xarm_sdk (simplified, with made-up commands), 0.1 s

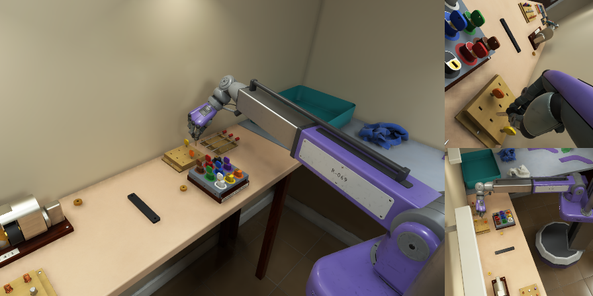R 792 243 106, 31 15 -94, -43 90 0, 0, tips 15 39 122, 24 55 121, 7 53 123, -8 29 69, -17 30 59. Base. Camera -134 577 684, 76 -37 -54, -39 -92 8
arm.set_servo_cartesian([791.9, 242.7, 106.4, 180.0, 20.4, -154.4])
arm.set_gripper_position(0)
arm.move_thumb(15.3, 39.4, 122.2)
arm.move_index(23.5, 54.6, 121.1)
arm.move_middle(7.3, 53.3, 123.4)
arm.move_ring(-8.0, 28.7, 68.7)
arm.move_little(-16.6, 30.0, 59.1)
base.move(0.0, 0.0, 0.0)

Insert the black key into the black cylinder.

arm.set_servo_cartesian([742.7, 219.8, 125.3, 180.0, 20.3, -155.2])
arm.move_thumb(16.9, 55.3, 115.5)
arm.move_index(22.2, 48.8, 119.3)
arm.move_middle(5.9, 44.5, 119.2)
arm.move_ring(-8.0, 28.1, 66.0)
arm.move_little(-16.3, 30.1, 58.6)
base.move(-0.1, 0.2, 0.0)
